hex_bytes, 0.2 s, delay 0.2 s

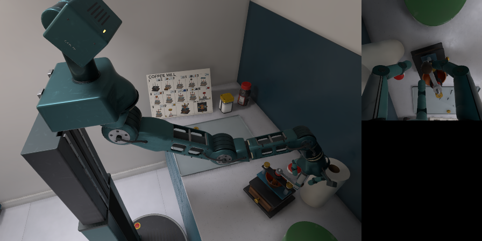R 446 773 461, 0 100 0, -97 0 26, 51, tips 0 -34 153, 29 17 152, -29 17 152. Base. Camera 991, -3 68 73, 100 4 0

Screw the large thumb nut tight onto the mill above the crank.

7F67F27FB800800800A69800800800800800800800800800800800800
